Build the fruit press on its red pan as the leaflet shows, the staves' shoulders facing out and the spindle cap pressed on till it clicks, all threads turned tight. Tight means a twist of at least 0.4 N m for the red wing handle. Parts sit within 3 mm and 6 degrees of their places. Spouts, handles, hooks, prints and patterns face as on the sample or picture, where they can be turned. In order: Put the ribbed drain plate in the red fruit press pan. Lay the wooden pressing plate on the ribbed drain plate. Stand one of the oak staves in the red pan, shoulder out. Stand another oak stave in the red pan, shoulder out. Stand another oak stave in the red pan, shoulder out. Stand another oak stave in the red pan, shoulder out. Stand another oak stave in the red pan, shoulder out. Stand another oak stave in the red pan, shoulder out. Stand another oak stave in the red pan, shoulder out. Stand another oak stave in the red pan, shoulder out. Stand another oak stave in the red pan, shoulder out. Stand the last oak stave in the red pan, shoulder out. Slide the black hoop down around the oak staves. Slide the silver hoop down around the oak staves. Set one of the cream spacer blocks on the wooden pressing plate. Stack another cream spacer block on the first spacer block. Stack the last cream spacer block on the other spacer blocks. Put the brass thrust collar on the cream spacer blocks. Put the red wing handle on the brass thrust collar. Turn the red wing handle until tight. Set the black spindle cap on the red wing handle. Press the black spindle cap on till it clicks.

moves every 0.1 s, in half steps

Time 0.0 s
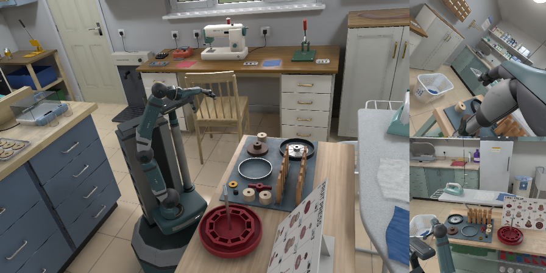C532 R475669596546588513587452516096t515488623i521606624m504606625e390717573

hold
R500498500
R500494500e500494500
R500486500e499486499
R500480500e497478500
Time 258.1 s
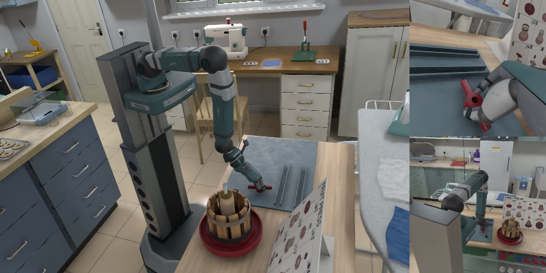C532 R527722495530594516547500412017t516524625i515568626m506543574e495586510

Rt500505499i500496499
Rt501511498i501491498m500500497
Rt501516496i502487496
Ri502487496m500500497
Rt501515497i502486496m500500497
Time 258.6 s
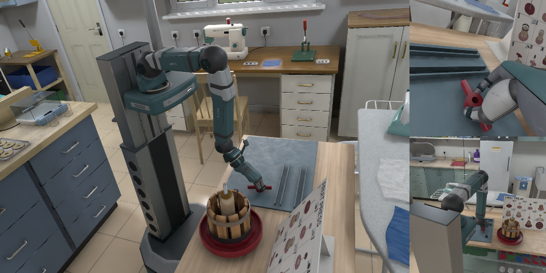C532 R527722495530594516547500412014t515526624i516566625m506544571e495586510

Rm500500497
Rt501512497i501488497m500500497
Rt500507498i500493498m500500497
Rt500506499m500500497
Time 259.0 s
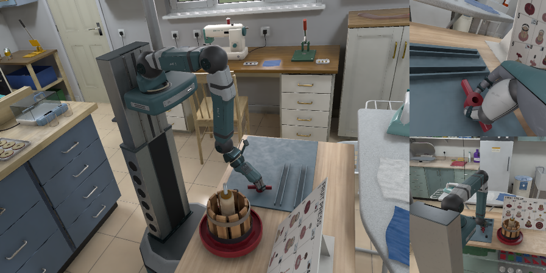C532 R527722495530594516547500412014t515526624i516567625m507544567e495586510

R499484499m500500497
R497458492500502500500
R489430472500506500500
R478410446500512500500t501509498m500501499
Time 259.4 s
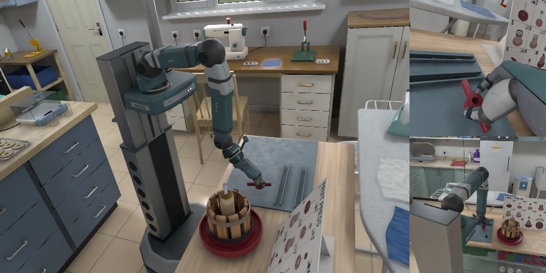C532 R526714492531594515545500411015t515525625i515566625m507544565e493577509

R471400428500518500500t501510497i501491498m500501499
R464400421500520500500t501512497i501490498m500501499
R458402418500520500500t502513497i502488497
R452400418500520500500t501514497i502486496
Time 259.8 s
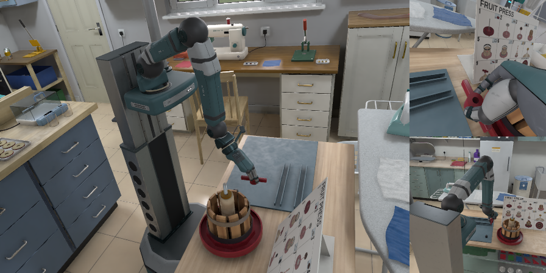C532 R519693476533594511532500405015t515526624i515567625m507545563e479558507

R448400419500520500500t501515496i502484495m500500499
R447402421500520500500
R442404422500520500500
R438404423500520500500
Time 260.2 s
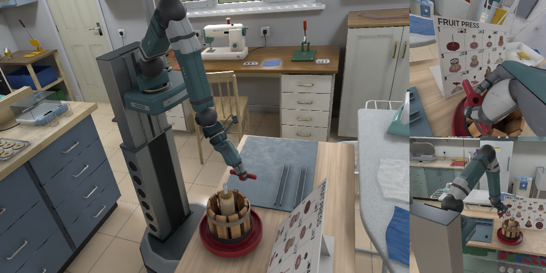C532 R508672459534594506517500401014t515526624i515566625m507545563e464541509

R440418430500518500500
R444440437499516501500
R449470449499514501500
R456500459500512500500
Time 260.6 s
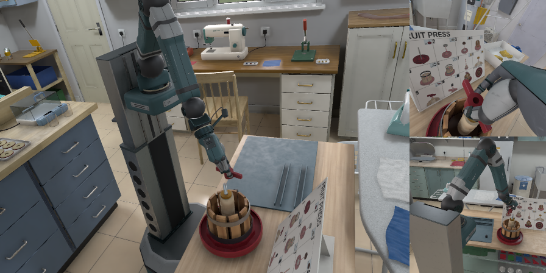C532 R497659447534594502506500400014t515527624i515566625m507545563e454534512

R469514472500508500500
R485510487
R494502497
hold
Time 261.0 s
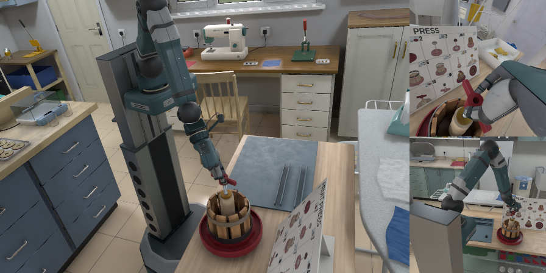C532 R492661442534594500501500400014t515527624i515566625m507545563e453535509

hold
R500506500501502499500
R501512501500504497500
R501516501
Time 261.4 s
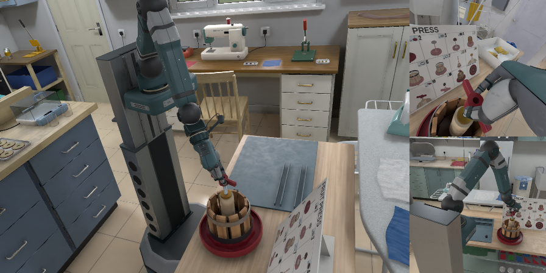C532 R492662442535594500500500400014t515527624i515566625m507545563e453536509

R500520500
R500528500500500500500
R500536500
R500534500
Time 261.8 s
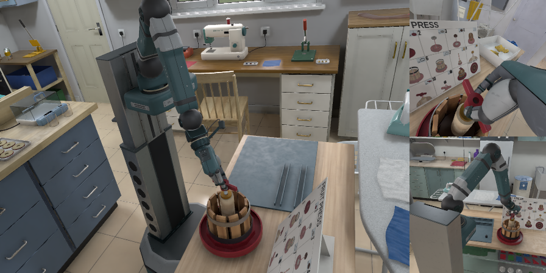C532 R493668442536593500500500400014t515527624i515566625m507545563e455540505

R500524500
R499510501
R499502501
hold
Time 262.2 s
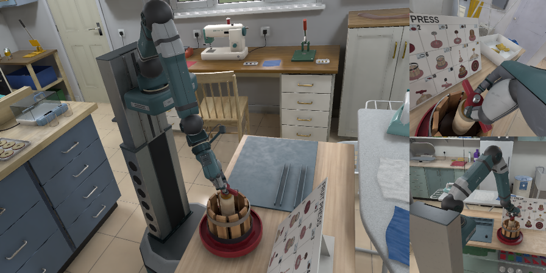C532 R493672442536593500500500400015t515526624i515567625m507545563e456543503

hold
R497500500t500508498i501492498
Rt500501500i500500501
Rt500498500i500502500
Rt500496500i500504500
R500500500t499490500i500510500m500499503
Rt499477500i500523500m500499507
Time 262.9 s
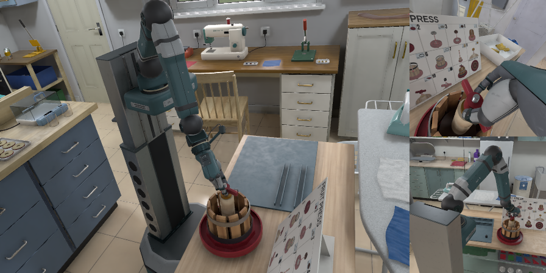C532 R492672442536593500499500400026t515519624i515575626m507544564e456543503

Rt500470499i501531499m500499508
Rt501474499i501526498m500500506
Rm500500505
Rt500493499i500505499
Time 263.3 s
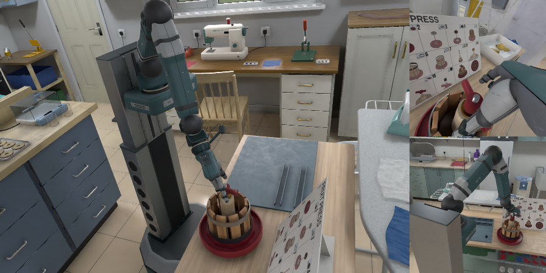C532 R492672442536593500499500400070t516489624i515605624m507543573e456543503

hold
hold
R499496499506492511500m500500501
R494492497511482523500
R493490499515476527500
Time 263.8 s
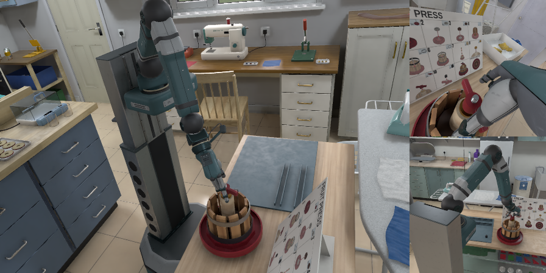C532 R492671442528596505506504400072t515488623i515605624m507543574e455542504

R492490500517474528500
R492490500517472526500
R490490501517472526500
R490490504518472524500
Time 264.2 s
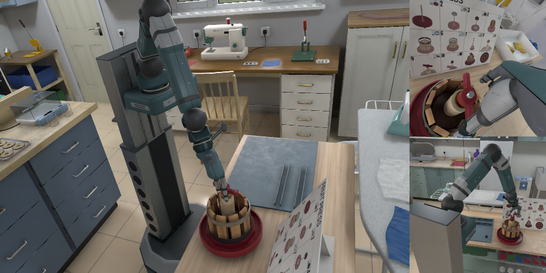C532 R489669443506598521523519405072t515488623i515605624m507543574e454540505

R490490504520472523500
R486490506517474520500
R479492510515478516500
R466496525
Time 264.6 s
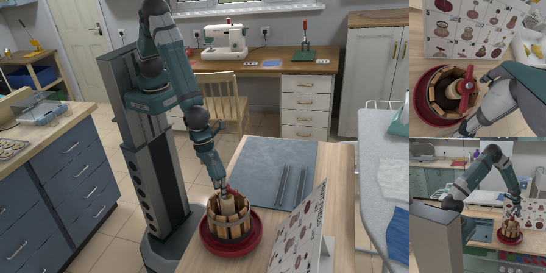C532 R485667445487594533537535414072t515488623i515605624m507543574e454541504

R459498541503500503500
R469500556500502500500
R490500564500496500500
R519500559500490500500
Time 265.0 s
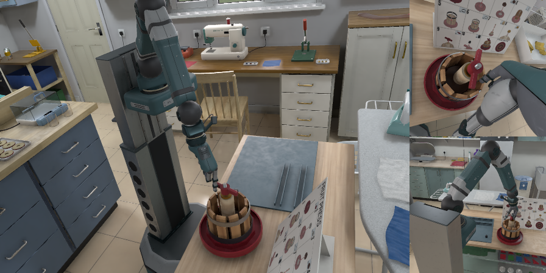C532 R479667456485593533538536415072t515488623i515605624m507543574e452536509

R544500547501486501500
R561500522501486501500
R567502493500488500500
R557502464500492500500
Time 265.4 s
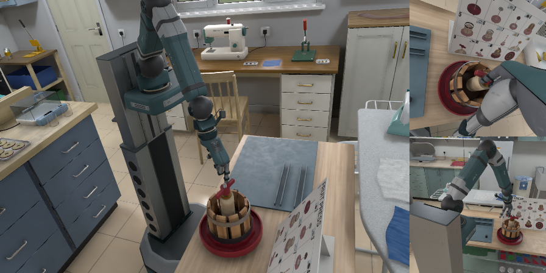C532 R489667461482593532546537419071t515488623i515604624m507543574e457536511

R538500445500498500500i501501500
R510500436500506500500i501503499
R483500438500510500500
R458500455499514499500i500503499
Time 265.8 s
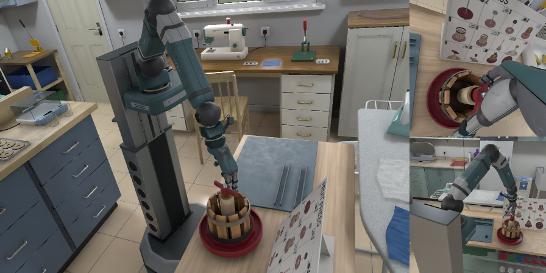C532 R493667450482593533545537419071t515488623i516604624m507543574e458542505

R441500477499514499500
R435500508500512500500
R442500535500508500500i499502499
R462500555500502500500i499500500
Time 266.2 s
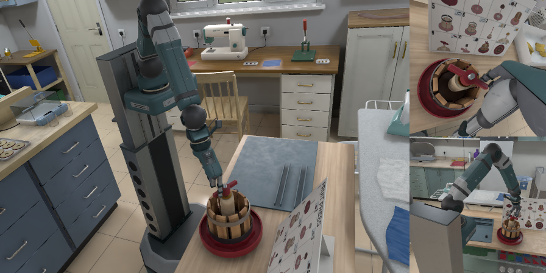C532 R481667449485593534537537415073t515488623i517608623m507543574e452539505

R486500565500496500500i498499500
R515500561500490500500
R539502548500486500500i499498501
R558502522501486501500
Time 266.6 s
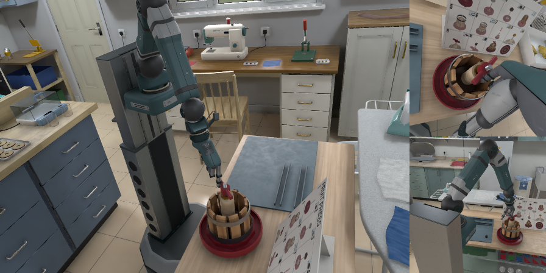C532 R482667461484593532542536417073t515488623i514608623m507543574e454535511

R568500495501488501500i501497501
R560500466500492500500i502499501
R540500446500498500500
R513500436500504500500i501504499
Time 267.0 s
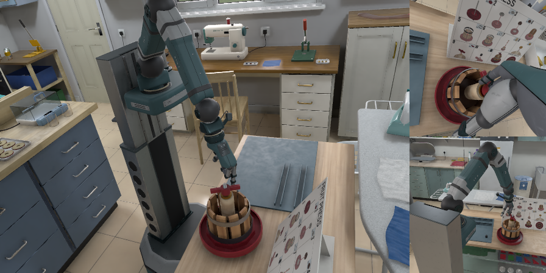C532 R494667455481593532547537420070t515488623i515602625m507543574e459539508

R486500438500510500500i501504499
R459500453499514499500i500504499
R441500474499514499500i500504499
R439500501500510500500i499503499
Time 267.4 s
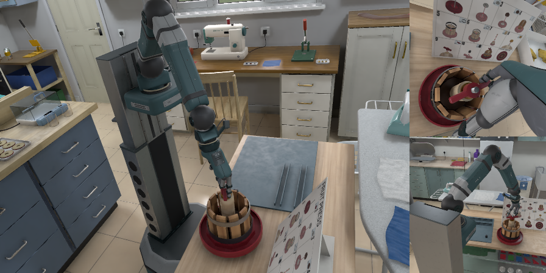C532 R487667445484593533540537416072t515488623i517606624m507543574e455542504

R449500517500508500500
R470500515i498500500
hold
hold
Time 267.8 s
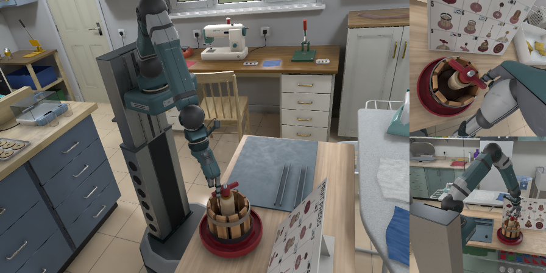C532 R481667448486593534537537414073t515488623i515608623m507543574e452539505

Ri499499500
Ri499499500
Ri499499500
hold
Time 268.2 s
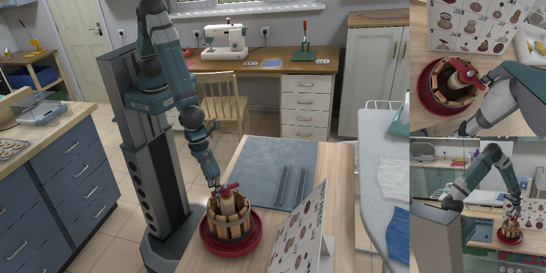C532 R481667448485593534537537415071t515488623i515604624m507543574e452540505

R494500511i500502499
R484500532
R488500551500498500500i501503499
R505500562500494500500
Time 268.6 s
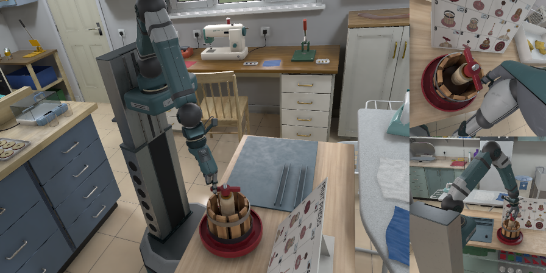C532 R479667454485593534537537415071t515488623i515604624m507543574e452537507

R529500555500488500500i501504499
R551502537500484500500
R562502512501486501500
R562500483501490501500
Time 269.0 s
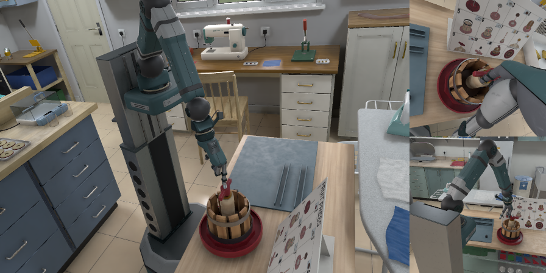C532 R487668461482593532545537419072t515488623i515606623m507543574e456536511

R551500461500494500500
R531500444500500500500
R506500438500506500500
R479500439499512499500
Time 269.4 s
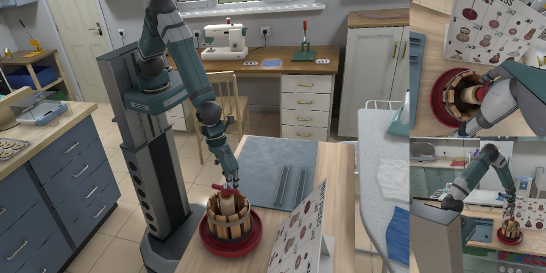C532 R494668451481593533545538419072t515488623i516606624m507543574e459541506

R455500457499514499500
R438500483499514499500
R438500511500510500500
R445502535500506500500i499500500
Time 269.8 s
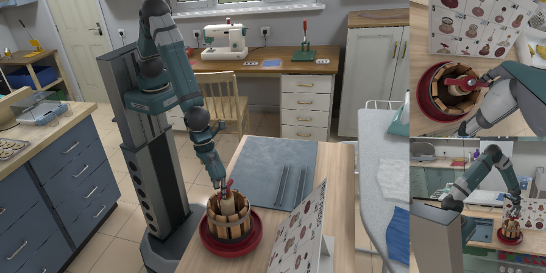C532 R483668447485593534538537415073t515488623i516608623m507543574e454541504

R464500552i498499500
R487500564500498500500
R512500561500490500500i499497501
R539500548501486501500
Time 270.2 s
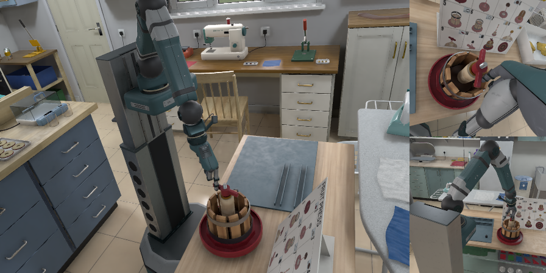C532 R480668459485593533540536416073t515488623i514608623m507543574e452535509

R556502526501486501500i500496501
R564502496500488500500i501497501
R558500471500492500500
R543500449i502499501
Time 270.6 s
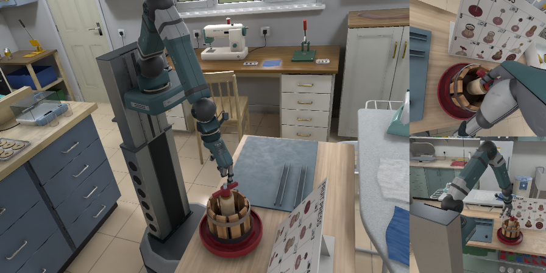C532 R491668459482593532547537419070t515488623i514603624m507543574e458538509

R519500439500502500500i501500500
R493500436500508500500i501503499
R466500449499512499500
R445500470499514499500i500507497
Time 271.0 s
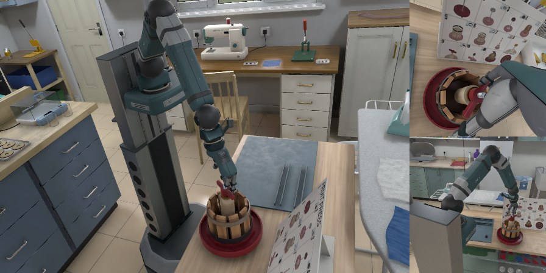C532 R491668447483593533543537418069t515488623i517600626m507543574e458543504

R438500497500512500500i499508497
R439500524500510500500i498508497
R452502542i498507497
R471500548
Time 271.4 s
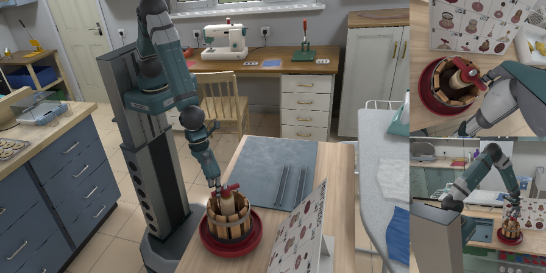C532 R480668450486593534537537415073t515488623i516608623m507543574e452539505

R487500538
R494500520
Ri500501499
hold
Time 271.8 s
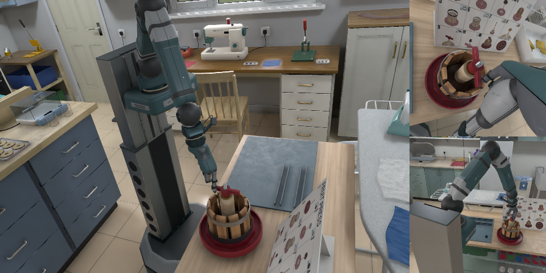C532 R478668455486593534537537415073t515488623i515607623m507543574e451537507

hold
R506500514500496500500i500502499
R511500528500494500500
R517500531500494500500
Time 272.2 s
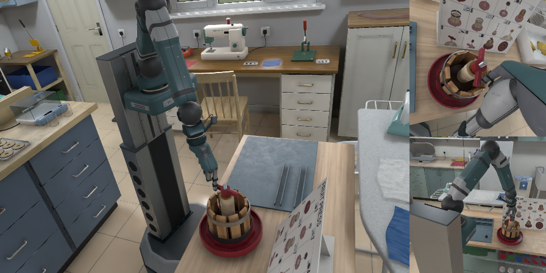C532 R479668458485593533539536415072t515488623i514606624m507543574e452536509

R520500526500494500500i501502499
R514500514
Ri502502500
hold
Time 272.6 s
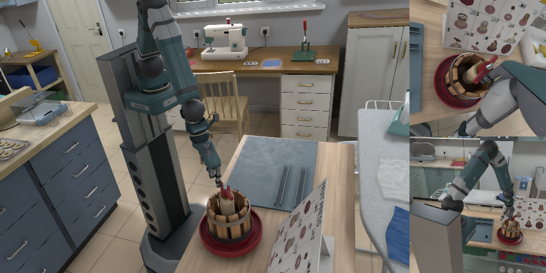C532 R481668461484593533541536416072t515488623i513606623m507543574e453535510

Ri503501500
R504498501
R499486499i504499501
R494470494500500500500
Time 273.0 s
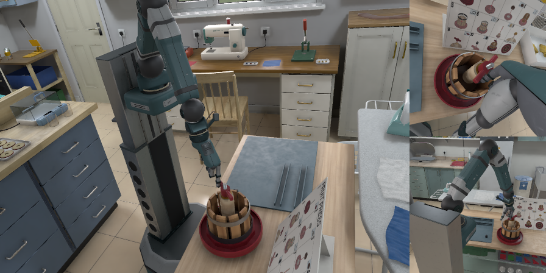C532 R481667461484593533540537416073t515488623i515607623m507543574e453534511

R497454494501500501500
R503448492503498503500i500499500
R517464475510488507500i498499500
R534482455515476513500
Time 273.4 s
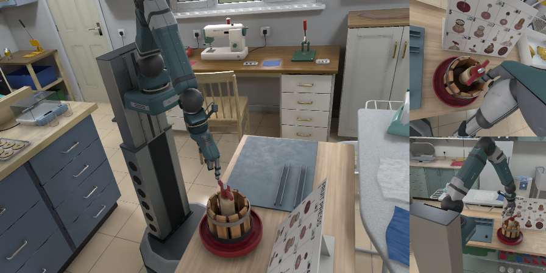C532 R481658458481592535542540419072t515488623i517606624m507543574e451532514

R547492439521468516500
R551490438524466516500
R543490449521472513500
R530490465514478509500
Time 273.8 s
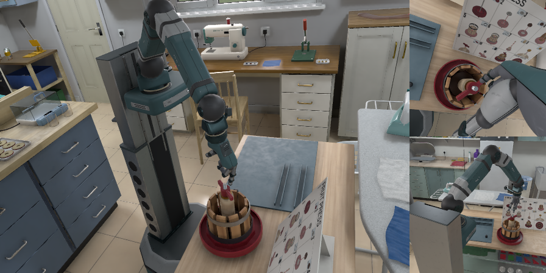C532 R491656446462582543553557438072t515488623i515606624m507543574e459544503

R517494480507488504500
hold
hold
hold
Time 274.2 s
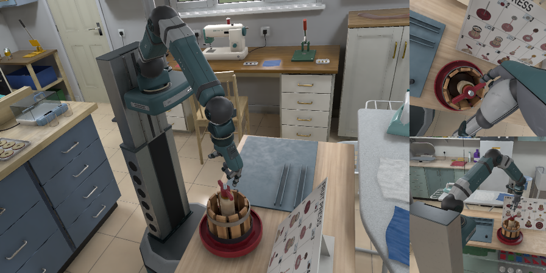C532 R493655444458580543556560443072t515488623i515606624m507543574e461548501

Rt501500500
Rt520513503i501508497m499500508
Rt550542496i505518491m498514535
Rt558571477i509530480m497559550
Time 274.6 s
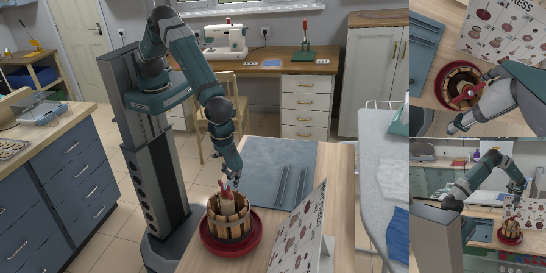C532 R492655444458580543556560443063t538501625i517614620m506544587e460547501

Rt534588458i510530476m498602522
Rt497577456i507521482m500590495
Rt479548472i503509491
Rt483520490i501502498
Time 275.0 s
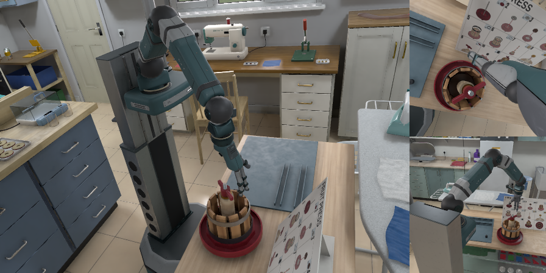C532 R493655444458580543556560442033t568596578i526641600m504645610e460547501

Rt492505498i499491507m500499501
Rt500499501i498469513m500478511
Rt501497502i497450507m500454511
Rt503496503i498455497m501451502
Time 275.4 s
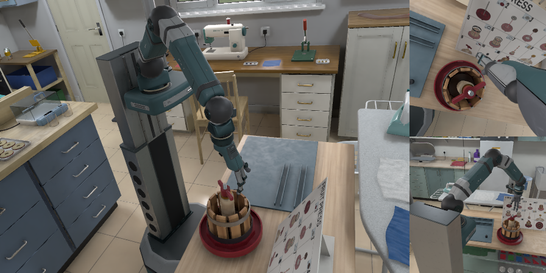C532 R492655444458580543556560442011t560600577i525619613m504633616e460547501

Rt504496502i499474493m500463494
Rm500482494
Ri500495497m500492497
Ri500497498m500496497
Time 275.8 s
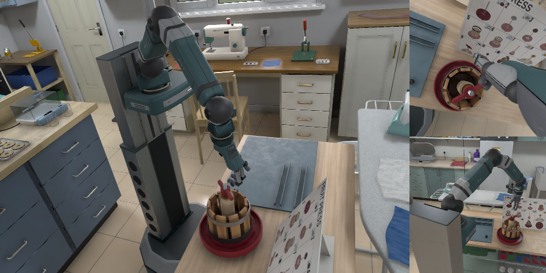C532 R492655444458580543556560442000t564596579i523582606m505587613e460547501

R500500500500496500500i500493494m500491493
R500504500500480500500t499500500i500493495m500491494
R500508503500466500500t498501500i500493495m500492495
R500510503500462500500t496502500i500493497m500493496
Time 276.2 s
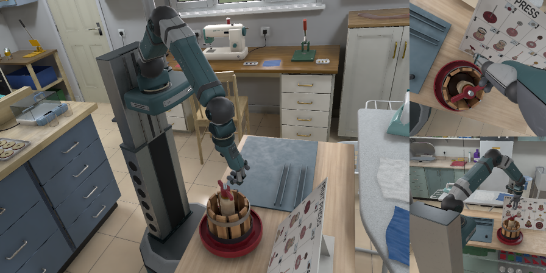C532 R492656444453580537563560450000t564596579i523574600m505577606e461548501

R500508503500468500500t501500500i500496500m500496500
R499504501500480500500
hold
hold
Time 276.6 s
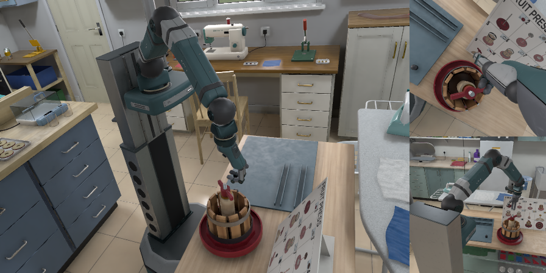C532 R492657444447580529570560461000t564596579i523570600m505573606e462548501

Rt501499501
Rt503490506
Rt502491505
Rt514482507
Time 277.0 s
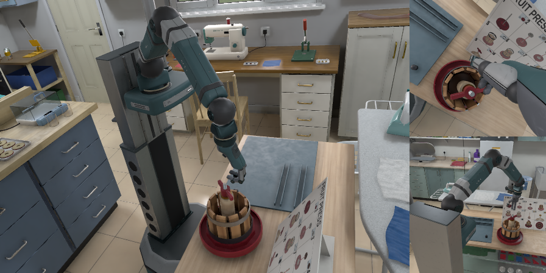C532 R492657444448580529570560461000t567588584i523570600m505573606e462548501

Rt527467507
Rt526465506
Rt516467505
Rt504471508
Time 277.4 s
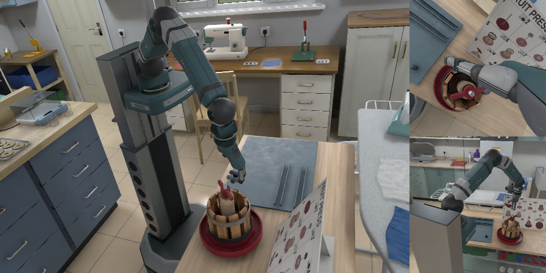C532 R492657444448580529570560461007t594550593i523570600m505573606e462548501

Rt501471507
Rt501471504
Rt497471504
Rt493471504
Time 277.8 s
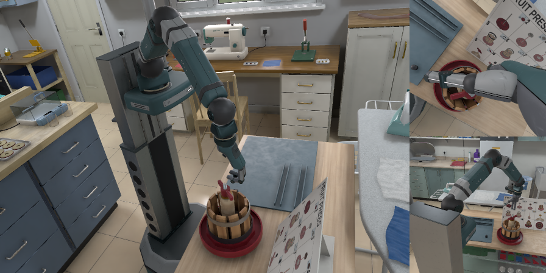C532 R492657444448580529570560461038t594519599i523570600m505573606e462548501

Rt489472504
R500502500500498500500t486480505
R499506501500484500500t485487507
R499510504500470500500t484493508
